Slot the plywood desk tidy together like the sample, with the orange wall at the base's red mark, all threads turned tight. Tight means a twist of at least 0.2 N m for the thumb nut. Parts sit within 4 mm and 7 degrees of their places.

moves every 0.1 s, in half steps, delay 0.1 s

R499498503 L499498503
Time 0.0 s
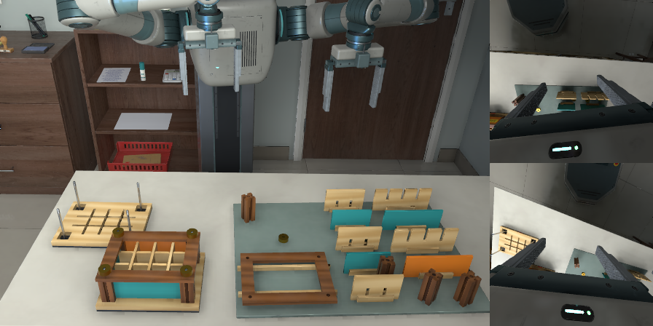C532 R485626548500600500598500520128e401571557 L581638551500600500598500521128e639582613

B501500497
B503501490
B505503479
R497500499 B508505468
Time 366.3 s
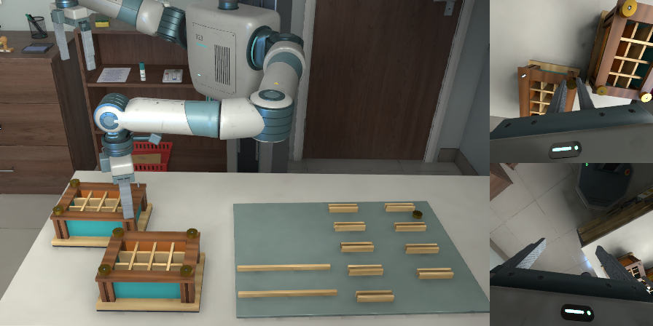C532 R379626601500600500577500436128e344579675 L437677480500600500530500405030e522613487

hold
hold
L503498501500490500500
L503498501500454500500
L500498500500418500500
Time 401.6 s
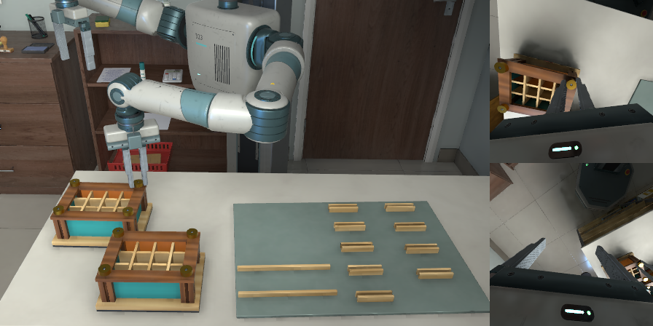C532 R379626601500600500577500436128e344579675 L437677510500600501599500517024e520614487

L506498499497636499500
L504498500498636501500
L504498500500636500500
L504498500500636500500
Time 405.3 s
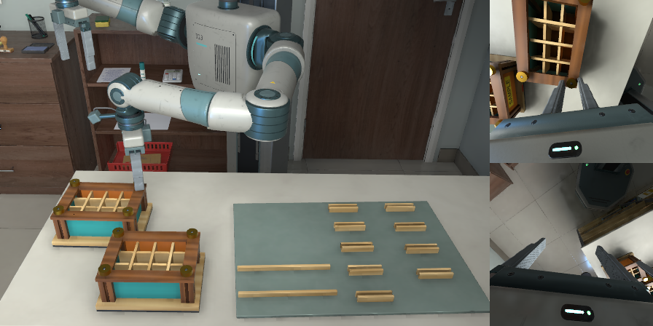C532 R379626601500600500577500436128e344579675 L438677510500600500454500589033e520612487

L503500501500366500500e500498500
L503500501498366501500
L503498501498366501500
L501498502500366500500
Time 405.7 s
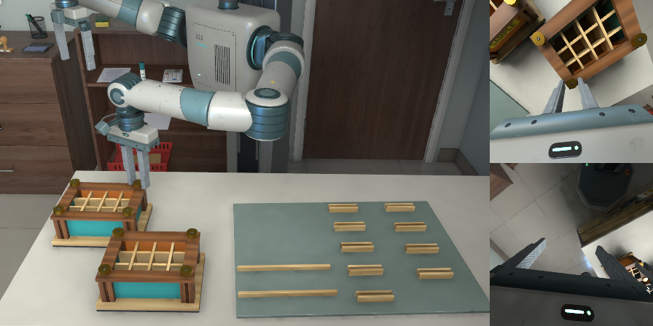C532 R379626601500600500577500436128e344579675 L438677510500600500404500527033e520612487

L503498501500366500500
L503498501500366500500e494498501
L503498501500366500500
L501498502500392500500
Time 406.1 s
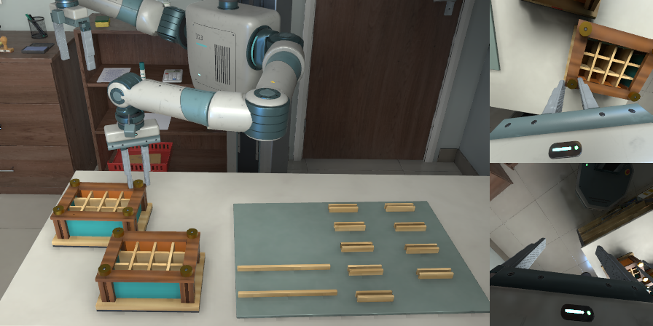C532 R379626601500600500577500436128e344579675 L438677510500600500421500439033e520612487

L501498502500436500500
L503498501500474500500
hold
L503498501500498500467
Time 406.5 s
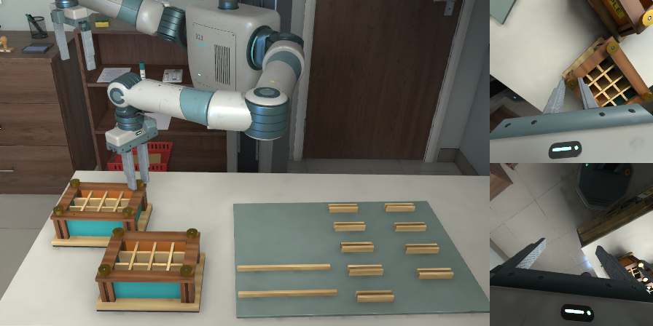C532 R379626601500600500577500436128e344579675 L438677510500600500441500419033e520612487

hold
hold
hold
L502500503500526500500
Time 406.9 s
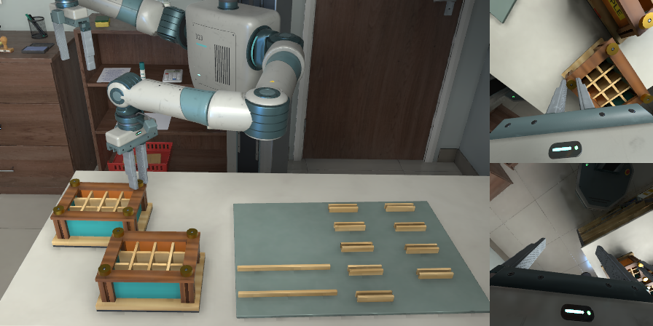C532 R379626600500600500577500436128e344579675 L438677509500600500442500419024e520612487

L501500502500570500500
L502500503500608500500e500498500
L502500503500628500500
L502500503500634500500
